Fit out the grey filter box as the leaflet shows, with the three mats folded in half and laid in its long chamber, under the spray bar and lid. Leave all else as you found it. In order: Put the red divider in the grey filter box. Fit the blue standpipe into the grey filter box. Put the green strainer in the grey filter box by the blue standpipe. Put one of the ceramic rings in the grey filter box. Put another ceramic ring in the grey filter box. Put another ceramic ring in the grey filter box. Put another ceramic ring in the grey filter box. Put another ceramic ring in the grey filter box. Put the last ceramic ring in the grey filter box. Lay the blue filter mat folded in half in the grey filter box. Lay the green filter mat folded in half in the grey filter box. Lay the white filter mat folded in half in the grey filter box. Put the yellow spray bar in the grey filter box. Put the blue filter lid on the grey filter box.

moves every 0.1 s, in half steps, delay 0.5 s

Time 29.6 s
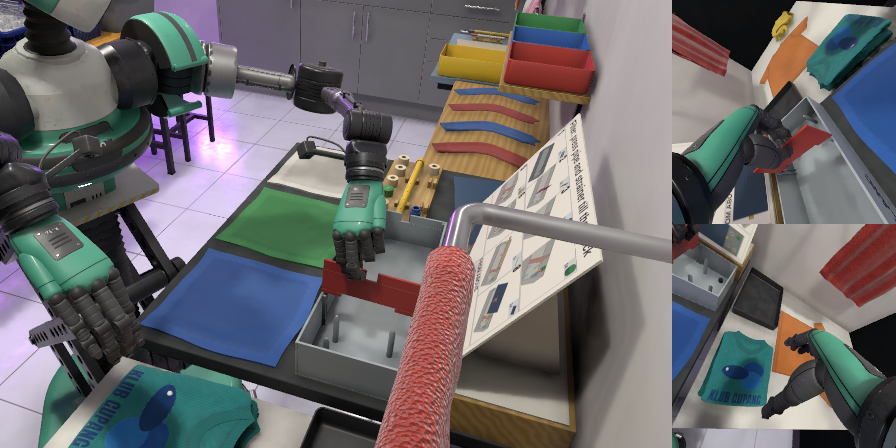C534 R434617365500600500583500445096t515488623i521606624m504606625r487607622l472604602e331579357 L514633412520597487530506595000t515459624i524445625m506445625r490457556l478458551e495600520

L500498502498504502500
hold
hold
hold
hold
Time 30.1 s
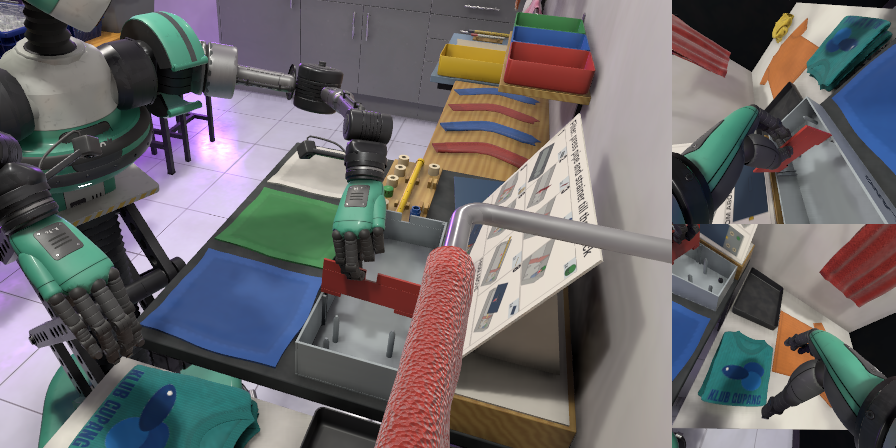C534 R434617365500600500583500445096t515488623i521606624m504606625r487607622l472604602e331579357 L514633412519597486531507595000t515459624i524445625m506445625r490457556l478458551e495601520

L500500500502498500500
L500500498504496500500
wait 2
L500500500
L504500500
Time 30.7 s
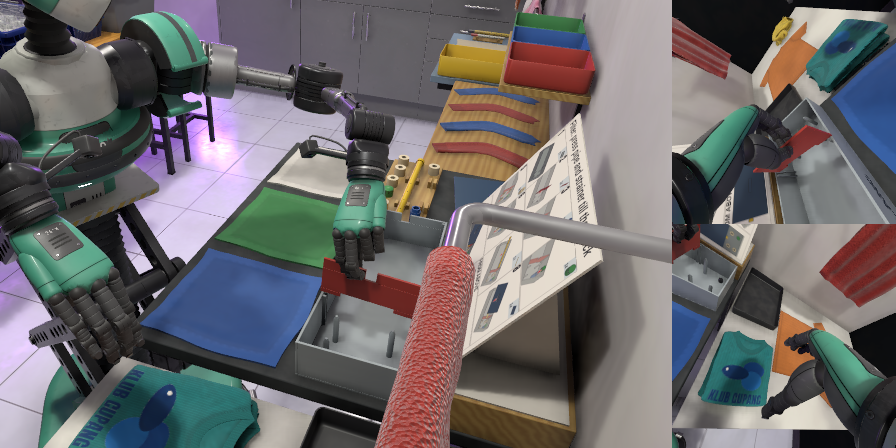C534 R434617365500600500583500445096t515488623i521606624m504606625r487607622l472604602e331579357 L514633412518597486532508594000t515459624i524445625m506445625r490457556l478458551e495601520

L506500499
hold
L502498498
hold
hold
